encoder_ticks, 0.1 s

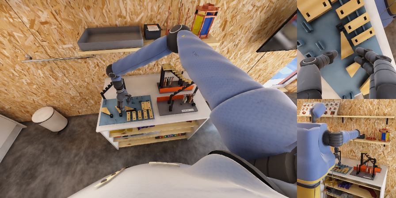R joints 91 4 -119 88 -65 8 28, 689 109 65, -12 -5 -99, -83 56 7, 51, tips 0 -37 177, 15 36 178, -15 36 178. Torso joints 793. Head -9 52. Camera 133 -13 842, 61 -9 -79, -15 -99 0
3079,2089,698,3045,1307,2140,2366,51,0,-37,177,15,36,178,-15,36,178,793,1951,2635

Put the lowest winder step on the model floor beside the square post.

3074,2089,696,3042,1309,2137,2363,51,0,-38,176,15,36,178,-15,36,178,793,1952,2634
